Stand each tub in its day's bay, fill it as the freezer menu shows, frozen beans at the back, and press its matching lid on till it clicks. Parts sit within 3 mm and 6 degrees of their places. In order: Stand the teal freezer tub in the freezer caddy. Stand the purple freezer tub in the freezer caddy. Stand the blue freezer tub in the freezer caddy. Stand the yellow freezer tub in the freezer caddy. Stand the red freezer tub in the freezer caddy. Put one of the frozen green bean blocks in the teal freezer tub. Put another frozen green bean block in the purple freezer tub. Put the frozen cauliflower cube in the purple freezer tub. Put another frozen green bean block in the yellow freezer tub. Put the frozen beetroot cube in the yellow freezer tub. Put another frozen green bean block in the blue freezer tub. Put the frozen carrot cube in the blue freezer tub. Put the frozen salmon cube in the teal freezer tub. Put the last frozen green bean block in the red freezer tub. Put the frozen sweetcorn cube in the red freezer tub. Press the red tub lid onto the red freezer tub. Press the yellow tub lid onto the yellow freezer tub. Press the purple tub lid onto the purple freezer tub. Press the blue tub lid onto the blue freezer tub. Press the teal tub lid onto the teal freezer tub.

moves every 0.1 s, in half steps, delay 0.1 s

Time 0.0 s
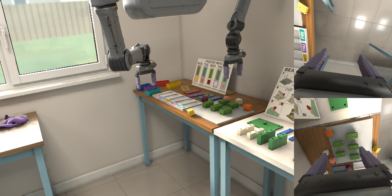C518 R622595610500600500411500454094e645453598 L493599613500600500411500454094e469542526

hold
B502500498
B506501492
B511503483
B516504475
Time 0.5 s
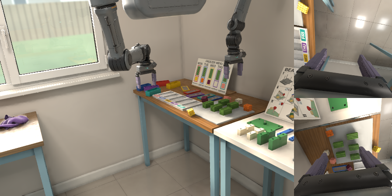C518 R623594609500600500411500455094e645453598 L493599615500600500411500455094e469542527

B522504467
B528505460
B533506453
B537507446
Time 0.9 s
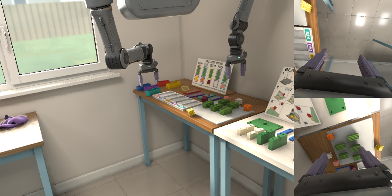C518 R626595606500600500406500467094e647453591 L498599628500600500406500467094e462542545

B540507440
B544507435
B547507431
B550508427
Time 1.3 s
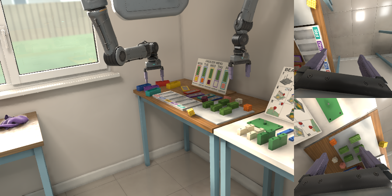C518 R629595600500600500401500484094e647453583 L507599644500600500401500484094e458542565

B552508424
B554508422
B555508420
B555508419
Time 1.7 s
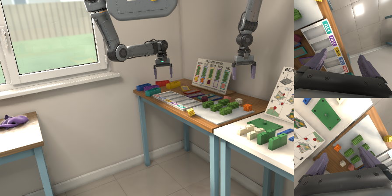C518 R632595592500600500400500508094e646453572 L524599664500600500400500508094e457542598

B554508420
B554508421
B553508423
B551508426
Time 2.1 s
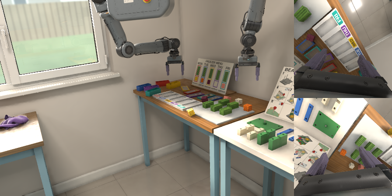C518 R633595583500600500405500532094e642453560 L546599679500600500405500532094e465542632

B548508429
B545508434
B541507439
B538506444
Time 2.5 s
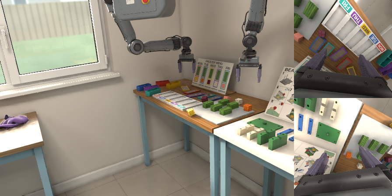C518 R632595575500600500416500553094e634453549 L570599689500600500415500553094e483542665

B534506451
B529506458
B523505465
B518503472
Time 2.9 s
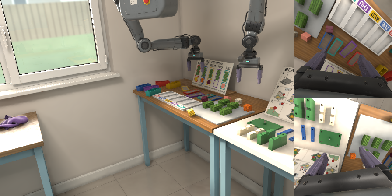C518 R631595571500600500423500563094e630453545 L584599691500600500423500563094e493542677

B513502480
B508502489
hold
hold
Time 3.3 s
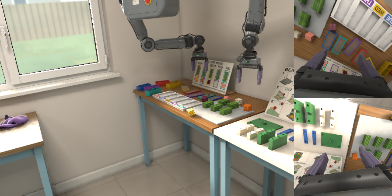C518 R630595569500600500426500567094e627453543 L589599692500600500426500567094e499542684

hold
hold
hold
L480508512500500500478
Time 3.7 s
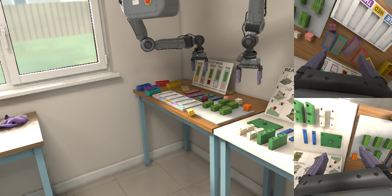C518 R630595569500600500426500567094e627453543 L589599692500600500426500567094e499542684

L456516526500504500500
L434534540500522500500
L423546548500540500500
L425552545500556500500
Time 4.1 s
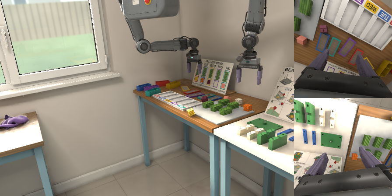C518 R630594569500600500426500567094e627453543 L578605698500600500434500576074e491545684

L436552539500568500500
L443546536500570500500
L443538536500570500500
L441530536500570500500
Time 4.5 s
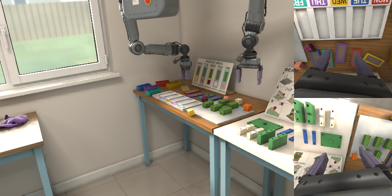C518 R630594569500600500426500567094e627453543 L562616708500600500487500599072e477546687

L441524536500570500500
L441518536500570500500
L441514536500572500500
L441512536500572500500
